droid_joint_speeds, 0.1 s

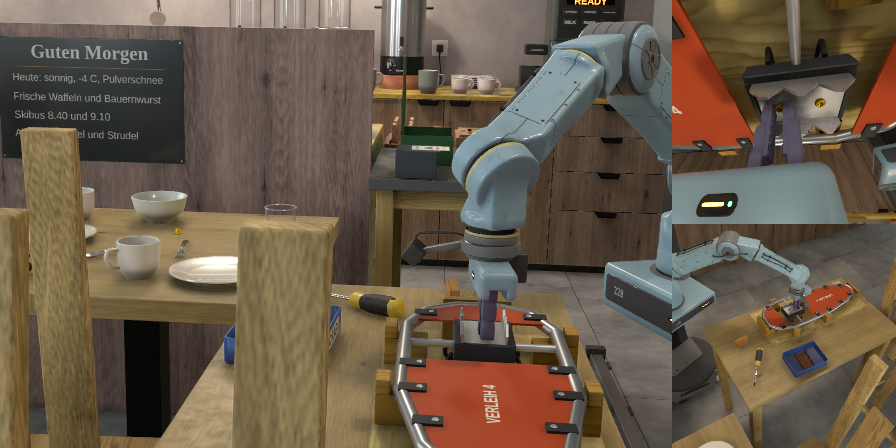R joints -32 56 4 63 -24 72 -149, 612 364 74, 1 0 -100, -26 -96 0, 9. Torso joints 485. Base. Camera 1077 1417 445, -25 -95 -21, -97 25 2

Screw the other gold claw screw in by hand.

[-0.29, -0.01, -0.57, 0.03, 0.54, -0.03, 1.82, 1.00, 0.008, 0.000, 0.000, 0.00]
